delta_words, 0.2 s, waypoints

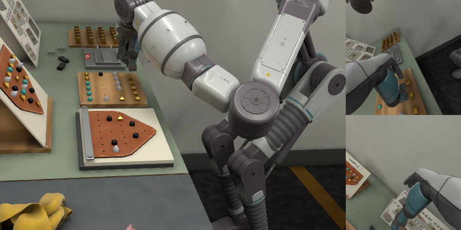R -387 157 1516, 0 100 0, -91 0 -41, 119, tips 21 -14 152, 30 130 154, 6 130 155. L -95 527 1454, 2 100 -5, 31 -5 -95, 7, tips 24 -38 133, 26 -78 135, 9 -54 93. Camera 1357, 3 42 91, 100 -8 0

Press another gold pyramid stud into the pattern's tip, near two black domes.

R right 0 tipaway 0 L down 15 away 11 tipleft 1 close 1t500500500i500500500m500500500
